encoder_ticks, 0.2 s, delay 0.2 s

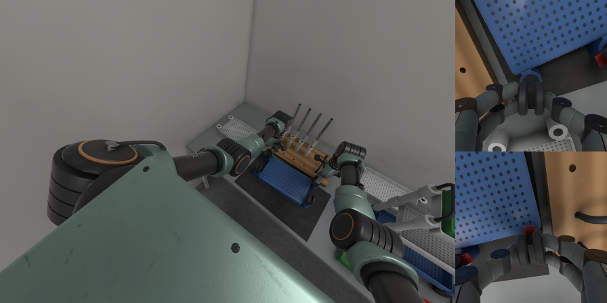R joints 48 -11 35 -8 -84 21, 629 -119 75, 0 0 -100, 98 -20 0, 23, tips 0 -20 145, 12 19 146, -12 22 147. L joints 46 -8 38 -6 -85 -21, 631 153 75, 0 0 -100, -89 46 0, 23, tips 0 20 145, 12 -21 146, -12 -19 146. Torso joints 769. Base. Head 37 55. Camera 111 44 768, 45 35 -82, 61 -79 0
2589,1918,2451,1961,1097,2288,23,0,-20,145,12,19,146,-12,22,147,2576,1953,2482,1981,1082,1809,23,0,20,145,12,-21,146,-12,-19,146,769,0,0,2048,2474,2674

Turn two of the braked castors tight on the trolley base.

2621,1925,2392,1972,1124,2920,8,0,-7,140,12,9,143,-12,10,143,2607,1951,2423,1986,1110,1184,8,0,5,140,12,-11,143,-12,-9,143,769,0,0,2048,2474,2674
